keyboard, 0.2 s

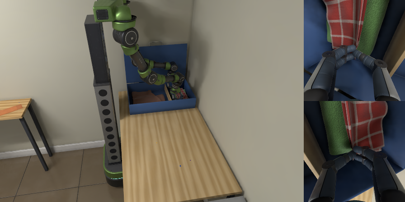R 235 1122 1564, 37 93 6, 92 -38 14, 0, tips 0 -4 141, 12 6 144, -12 6 144. L 203 1121 1765, 37 93 6, -92 37 -14, 0, tips 0 4 141, 12 -5 144, -12 -6 144. Base. Camera 1963, -1 59 81, 100 1 0

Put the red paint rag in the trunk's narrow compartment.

R> a1 f1 L> a1 f1
